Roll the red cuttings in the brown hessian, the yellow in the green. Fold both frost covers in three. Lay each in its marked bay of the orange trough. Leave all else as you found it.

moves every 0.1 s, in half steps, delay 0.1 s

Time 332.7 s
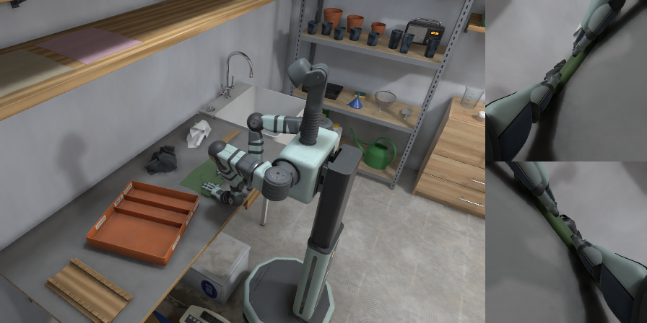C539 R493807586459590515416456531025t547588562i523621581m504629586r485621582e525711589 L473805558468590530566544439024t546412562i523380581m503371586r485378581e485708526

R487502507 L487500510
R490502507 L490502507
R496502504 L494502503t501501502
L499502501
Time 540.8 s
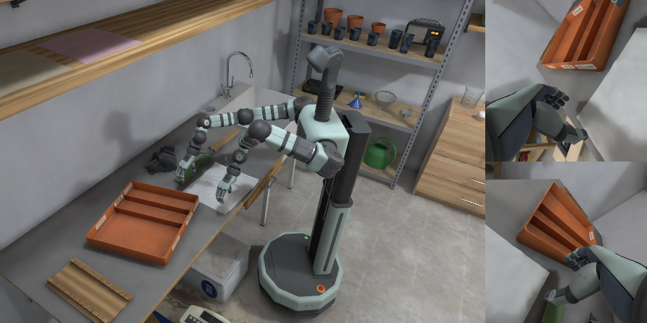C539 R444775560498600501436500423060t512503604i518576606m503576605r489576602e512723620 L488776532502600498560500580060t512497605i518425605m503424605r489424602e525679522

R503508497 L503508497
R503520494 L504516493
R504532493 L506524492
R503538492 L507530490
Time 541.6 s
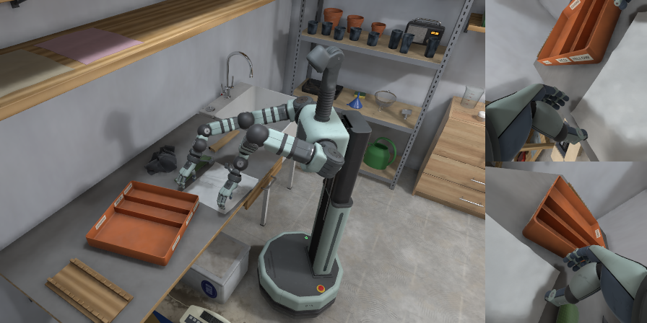C539 R444787558499600501436500423060t512503604i518576606m503576605r489576602e513728616 L489786530501600499560500580060t512497605i518425605m503424605r489424602e523687522

R504524501 L503522500
R504520501 L503520500
R503514500 L503516500
R504510499 L501510499
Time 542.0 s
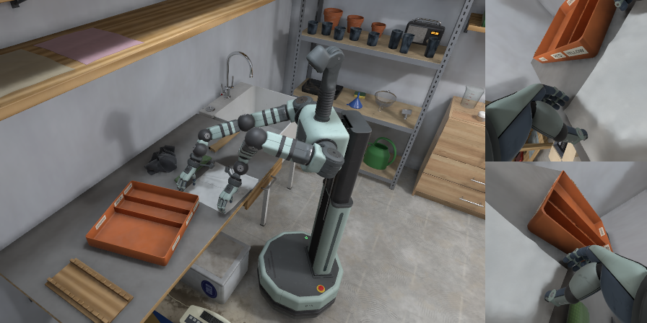C539 R444793558499600501436500423060t512503604i518576606m503576605r489576602e514729615 L489791530501600498560500580060t512497605i518425605m503424605r489424602e522691523

L501504499
hold
hold
R504500501 L503500500
R503504500 L503504500501500499500
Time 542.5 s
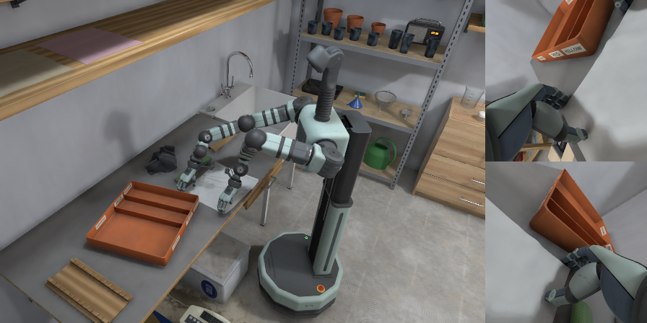C539 R444794558498600501436500423060t512503604i518576606m503576605r489576602e514730615 L489792530501600498560501580060t512497605i518425605m503424605r489424602e522691523

R503506500 L503506500
R504504499 L503504497
R504506499 L504506499
R504506499 Lm501500500
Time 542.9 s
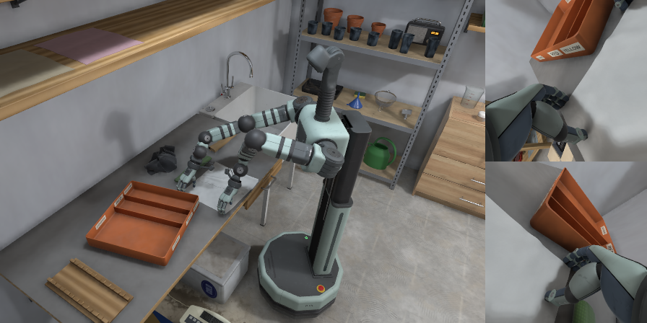C539 R444795558498600501436500423060t512503604i518576606m503576605r489576602e514730614 L489793530501600499560500580060t512497605i518425605m503424605r489424602e522692523

R504508499
R503508500
R504508501
Li499499500
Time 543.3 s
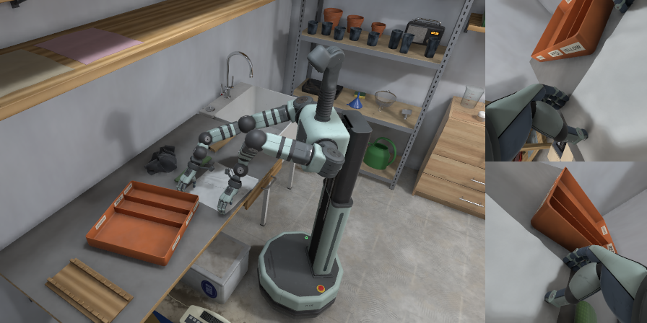C539 R444796558498600501436500423061t512502604i518576606m503576605r489576602e514730613 L489793530501600499560500580060t513497605i518425605m503424605r489424602e522692523

hold
Rt502502501
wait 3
Rt501503500i500497500m500497500r500497500 Lt500498500i500502500m500503500r500503500
R506508503t501507500m500498500r500494500 L504506501t500489500i500507500r500506500
R507508504t502522499i499488500m500493500 L506506503t501475498i499514500m500507500r500506500
R506508506t503537493i499480498m500489499r500495500 L507504504t502461492i499522498m500512499
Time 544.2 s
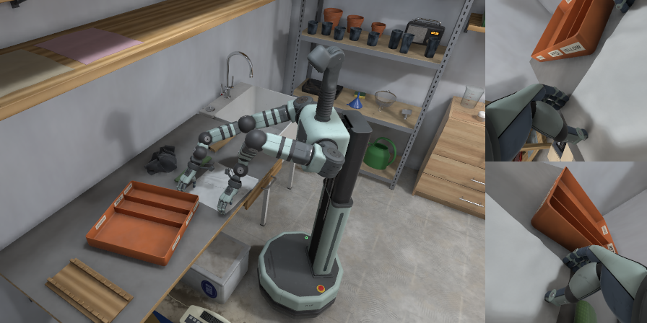C539 R444796558499600502436500423058t512503605i518574606m503574605r489574602e514730613 L489793530501600499560500580059t513497605i518425605m503425605r489426602e522692523

R506508506t504540490i499479497m500488498r500496500 L506506503t503461490i499523497m500513498r500504500
Rt503539487i500481495m500487497r500494500 L503506500t503471489i500521495m500515497r500507500
R504506499t502521491i500487496m500486498r500492500 L503504503t501489495i500512497m500509499r500506500
R510504504t500501501i500493499m500491500r500490500 L508502506t499508504i500501500m500502501r500503500
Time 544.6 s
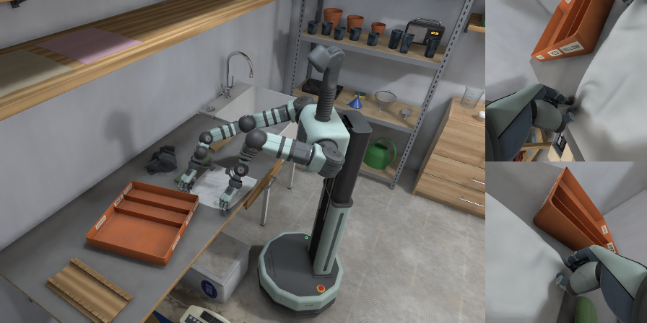C539 R444797559498600501436500423002t515542596i517553603m503559603r489566602e514731615 L489793530501600499560500580001t515458596i517446603m503442603r489434602e522692524

R511504506t499496503i500495500m500496501 Lt498521507i500494502m500496502r500502500
R510506507t499488506i500500501m500503502r500498500 L508504509t498525507i501492502m500495502r500502500
R510508507t498482506i501505501m500505502 L508504506t499516504i501495502m500499501r500505500
R508508509t498482505i501507502m500506502 Li501496502r500504500
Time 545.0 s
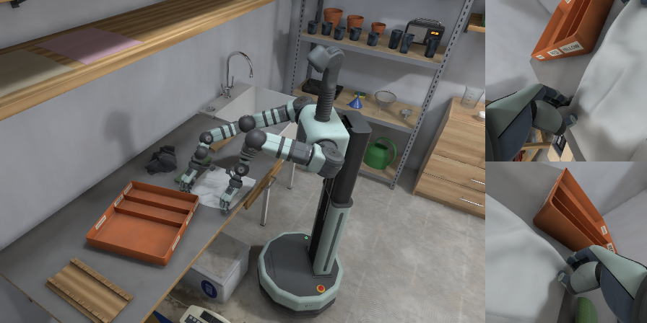C539 R445796559498600500436499423006t514535601i517553604m503554604r489559602e515732617 L490793531501600499560501580023t513476603i517442604m503439605r489437602e522692525

R507508507t499490503i501503502m500501501r500498500 L504506504t500501501i500501501m500503500r500502500
R508510506t499491502 L504506504t500496500i500502500m500501500r500504500
R508512506t499497501i500499500m500497500r500496500 L506506506t501483496i500509498m500504499r500506500
R510512507t500502500i500497499m500498499r500494500 L506506506t503471488i500518494m500508497
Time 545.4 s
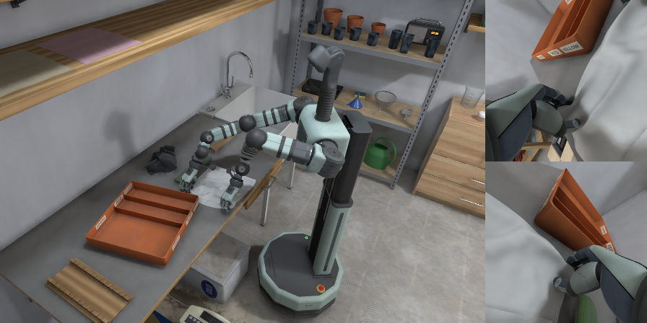C539 R446796560498600500436499424017t513527603i518556606m503557605r489558602e515732618 L491793532501600498560501580024t513477604i517441606m503441605r489442602e522692525

Rt501515495i500489496m500495498r500493500 L507506507t504468484i500522492m500510496r500504500
R510510510t503526488i499481493m500492496 L507504507t503478488i499518493m500509497r500503500
Rt504531484i499479492m500491497 L506502506t503483491r500503500
R506506503t503523488 L506504503m500507498r500503500
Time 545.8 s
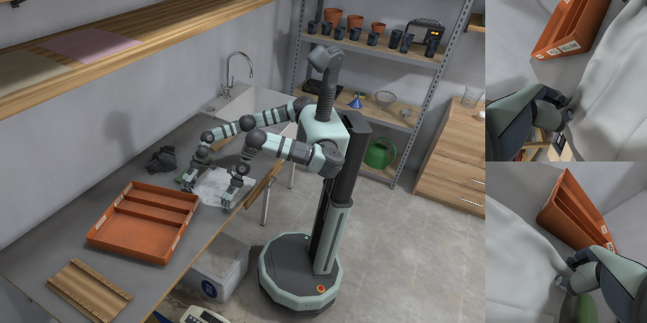C539 R446797561498600501436499424001t513536601i517548603m503552603r489551602e515732620 L491793533501600499560500580000t514459599i518450603m503447603r489447602e522693526

R507506504r500499500 L507504502t503482490i500516494m501508498r500503500
R506506506t504523487i500485494m501494498r500498500 L508504503t503482489i500517493m501509497r500503500
R506508506t504523486i500483493m501493498r500497500 Lt503481489i500518493
Rt504523486r500497500 L506506503i500519493m500510497r500502500
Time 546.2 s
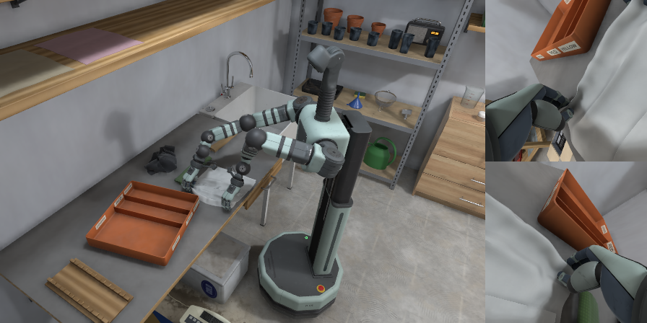C539 R447796561498600500436499423000t513538601i517549603m503549603r489550602e515733621 L492793533501600499560500580000t514459599i517449604m504448604r489450602e522693526

Ri498481492m500493497
Rt504523486m500493497r500498500 Lt503480488m500510496r500502500
Lt502480488i493516493m500508497r500503500
Ri498481492m500492497
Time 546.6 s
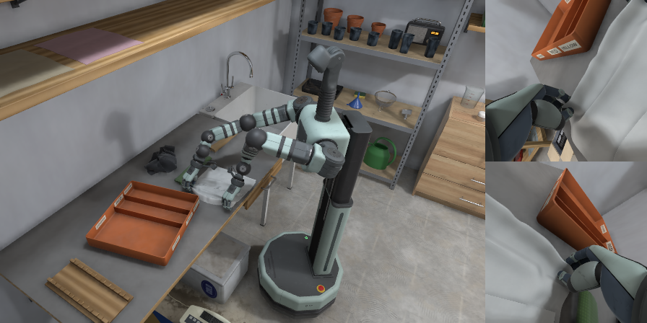C539 R447796562498600500435499424000t514540601i519549604m503548603r489546602e515733621 L492793533501600498560501580000t515457599i525454603m503452604r489453602e522693526

Rt504524486r500499500
Rr500499500 Lt503480488m501508497r500502500
Rt505524485i500480491m501492497 Lt503481488
Rt505525485r500499500
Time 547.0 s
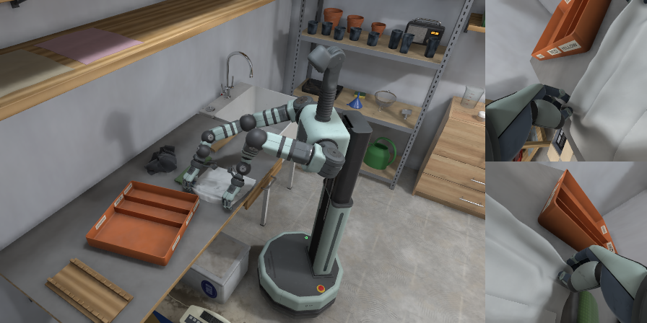C539 R447796561498600500436499423000t512539601i516549605m503548604r489545602e515733621 L492793533501600499560501580000t514455599i525454604m503452604r489455602e522693526

Rr500499500 Li491516494m501509496
R504506504i499479490 L503502503t503481487
R506500503t505525484m501491496r500499500 L503498503501502499500i492516493
R504492501501500499500 L504492501503504500500t504480487i492518491m501510495r500501500
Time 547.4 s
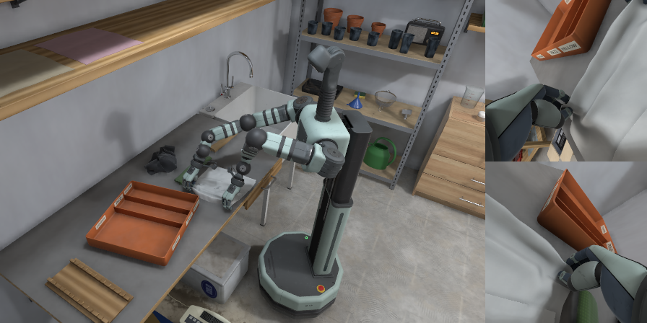C539 R447796562498600500436499423000t513540601i518549605m503548604r489544602e515733621 L492793533501600499560500580000t513455599i524454605m503452604r489456602e522692526

R506484500499500499500t504525484 L506484500
R507474499496500501500r500499500 L506478500501504501500i497520490
R508472500 L506476500501506501500t506480487r500501500
R507474502497498503500 L506476500501506501500m502511495
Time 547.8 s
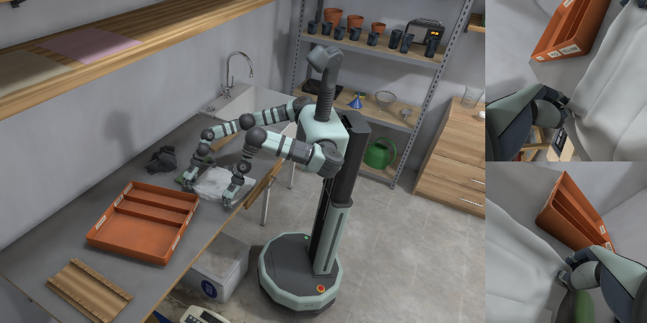C539 R447793562498600499436498424000t514540601i520549605m504547604r489544602e515732623 L492790534501600500562499578000t511455599i520453605m502451605r489457602e523689525

R506476500494498503500 L507476502500506500500
R507478502493498504500 L507478504499508501500
R510478504494496506500 L508478506497508503500
R511478506494496506500 L510478507496508504500
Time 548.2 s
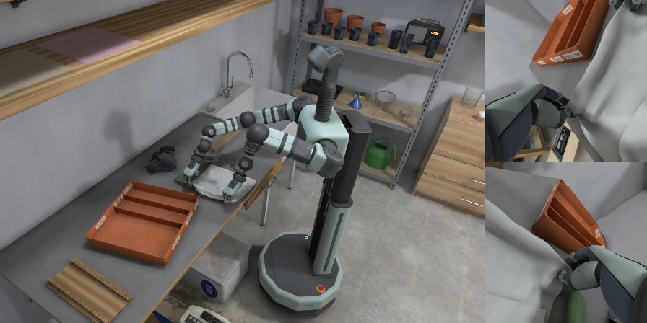C539 R448788562496600495437494423000t514540601i520549605m504547604r489543602e516732628 L493786535500600500566500575000t510455599i519452605m502451605r489458602e524685524

R513480507493496504500 L513482507496508504500
R511484506493496504500 L510486507497508503500
R510488504496496504500 L507490504499506501500
L506494500
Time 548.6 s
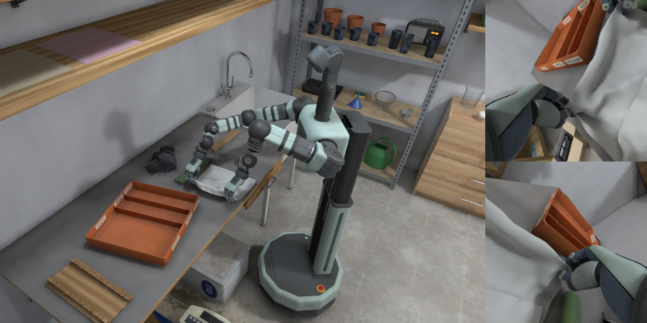C539 R450784564493599490439488421000t514540601i520549605m504547604r489543602e517732633 L495782537497600497571504571000t510455599i519452605m502451605r489458602e525682526

R503498500
hold
hold
R504498499499500501500 L501498499
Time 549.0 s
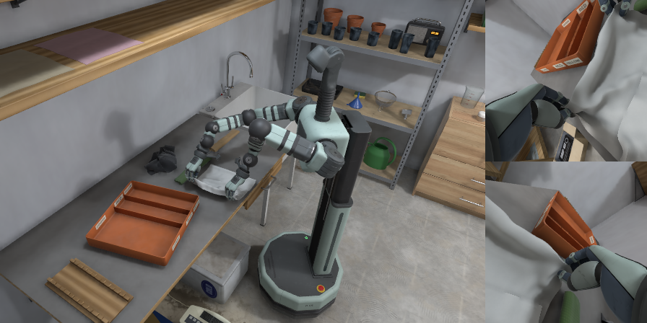C539 R450784564492599490440487421000t514540601i520549605m504547604r489543602e518733635 L495781537497600497572504570000t510455599i519452605m502451605r489458602e526681526

hold
B498497500
R501498499 B492488500
B483476501
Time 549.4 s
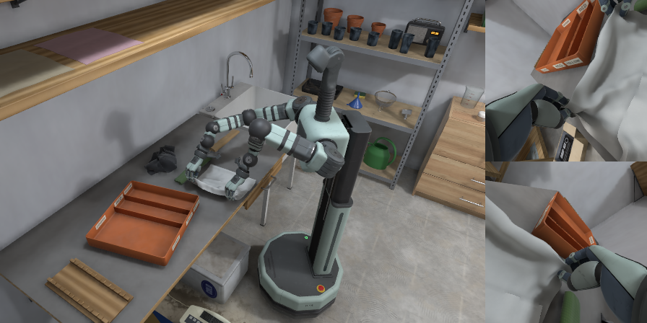C539 R450784564492599489440486421000t514540601i520549605m504547604r489543602e518733636 L495781537497600497572504570000t510455599i519452605m502451605r489458602e526681527

B475465501
B469457500
B468455500
B471459501
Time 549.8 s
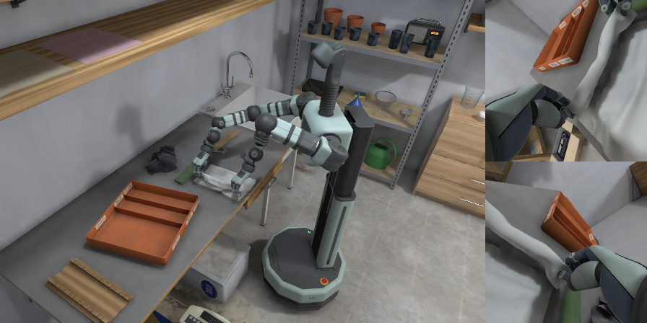C539 R459784578492599489440486421000t514540601i520549605m504547604r489543602e527733650 L504781551497600497571504570000t510455599i519452605m502451605r489458602e535681541

L497502494500500500500 B478468501
B486481500
hold
hold
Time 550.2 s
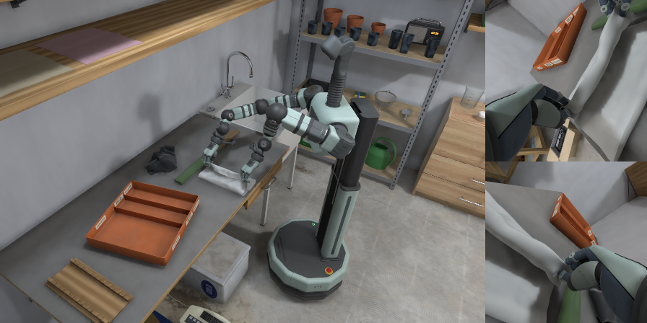C539 R468783595492599488441486421000t514540601i520549605m504547604r489543602e535733664 L513781568497600496571505570000t510455599i519452605m502451605r489458602e543681556

hold
hold
R506496509500500500500
hold
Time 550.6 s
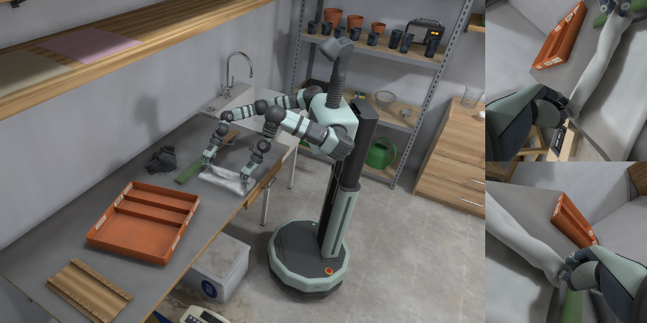C539 R467784592492599489441486421000t514540601i520549605m504547604r489543602e535733664 L512781565497600497571504570000t510455599i519452605m502451605r489458602e543681556

hold
hold
hold
hold
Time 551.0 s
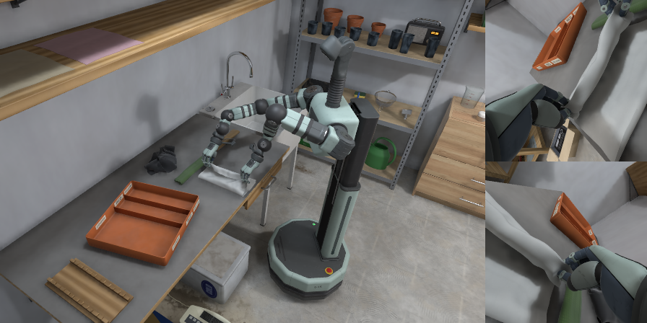C539 R468784594492599489441486421000t514540601i520549605m504547604r489543602e535733664 L513781567497600497571504570000t510455599i519452605m502451605r489458602e543681556

hold
R506502503497500503500 L504502501499502501500
R506506506496498504500 L504506504499506501500
R506510509491496506500 L507510507500510503500
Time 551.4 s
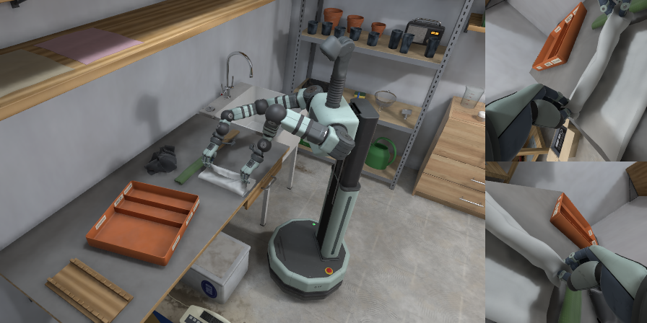C539 R468784593491599488441485421000t514540601i520549605m504547604r489543602e535733665 L513781566497600497572505569000t510455599i519452605m502451605r489458602e543681557

R506514509490496507500 L508514509499512504500
R507516510489496508500 L508516509497514506500
R508516511487496510500 L508514509497514506500
R507516513489496508500 L507514507497514503500
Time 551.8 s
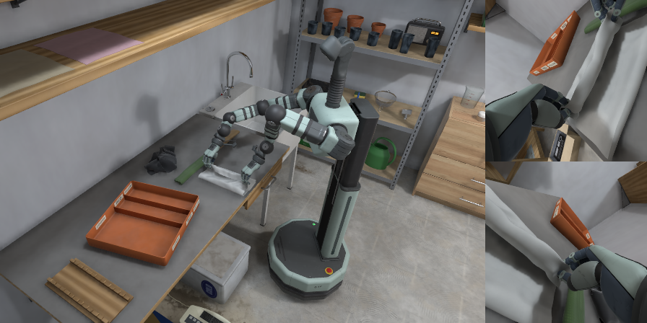C539 R468787595487597481444477420000t514540601i520549605m504547604r489543602e539737669 L514784568494600495577508563000t510455599i519452605m502451605r489458602e543684560

R507516510489496508500 L507514507497514503500
R507512507491496508500 L506512506499510504500
R506508506494498506500 L506510503500506503500
L504504501499504501500i498521490
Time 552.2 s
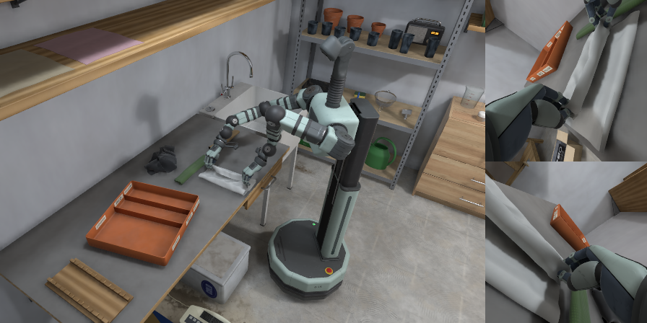C539 R469791598482594473448467421000t514540601i520549605m504547604r489543602e543741674 L514787570490599494583511555000t510455599i519452605m502451605r489458602e544687563

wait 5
R503498497
hold
hold
hold
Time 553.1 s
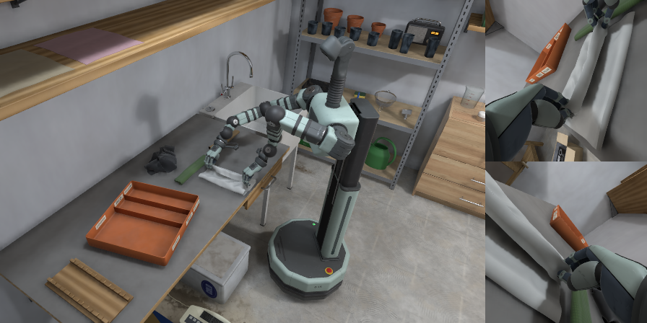C539 R469791598481594472448466421000t514540601i520549605m504547604r489543602e543742674 L515788571490599493583512554000t510455599i518452605m502451605r489458602e544687564

Rt502519489i497483493m500493497 Lt507482489i498519491m502511495
Rt502516491i497485494m500494497 Lt505494497i499512495m502507497r500497500
R503498500t501510495i497488496m500496498r500502500 L503500500t503510504i499502499m502501499r500493500
R504498501500498500500t499499501i497495499m500499500r500505500 L504500501t502515506i498499500m502501500r500494500
R506498503t499487503i498503500m500505501r500507500 L504498501t503521506i498495500m502497499r500493500
Rt500489503i498501500m500502501 L503498503t504519505i498498500m501501499r500498500
R506500500t500486502i499505499m499505500r500506500 L503498503t502512501i499495499m501496499r500495500
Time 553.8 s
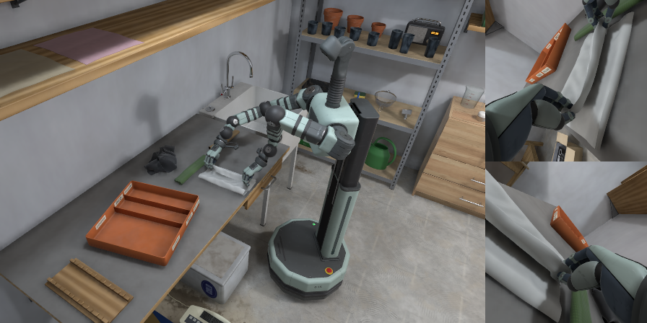C539 R470791598481594471449466421000t513536603i519548606m504548605r489547602e543741675 L515788571490599493583512554004t512467604i518451605m503450606r489451602e544687564

R507500502t500495501i500502500m499501500r500502500 Lt500501500i499498500m500499500r500499500
R506498503t500496500i500504500m500504500r500504500 L504500501t499501500i500494500m500495500r500495500
Rt500499500i500502500m500502500r500502500 L503500503t499499499r500497500
R504498501t500496500i500505500m500505500r500505500 Lt499504500i500492500m500493500r500494500
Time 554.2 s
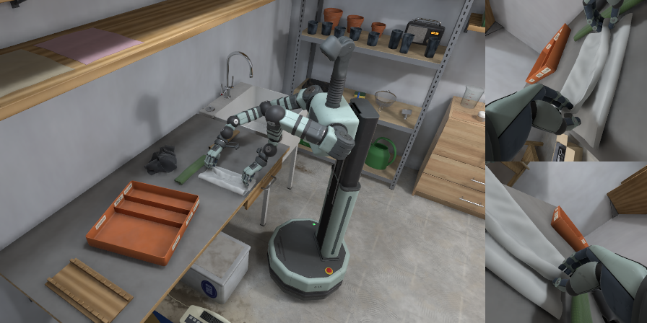C539 R470791599482594471449466421014t513525605i518552605m503552605r489552602e544741675 L515788572490599493583512554016t513476605i517447605m504447605r489447602e544687565

Rt500494500i500506500m500506500r500507500 L503498500t500505500i500492500m500492500r500494500
Li500493500m500493500
Lm500495500
hold
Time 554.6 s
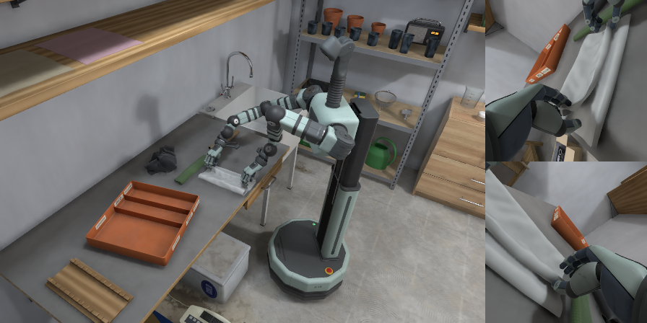C539 R471791599482594471449466421025t512520605i518558605m503558605r489559602e544741676 L515788572490599493583512554029t513480605i517438605m504438605r489441602e544688565

Ri500501500 Li501500500m499500500
Li501503500m500503500
Li500504500m500504500
hold
Li500502500
